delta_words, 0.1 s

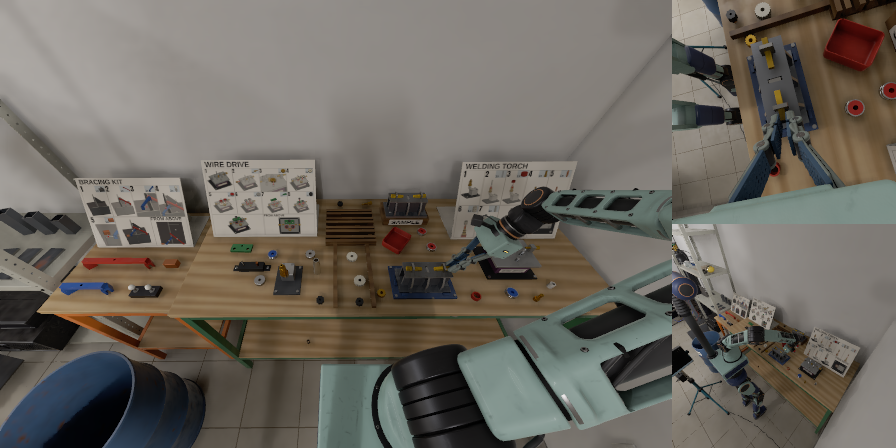R 372 622 393, -41 91 0, -1 0 100, 9. Base. Camera 731, 0 74 67, 100 0 0

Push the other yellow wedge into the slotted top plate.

R open 13 B500500500
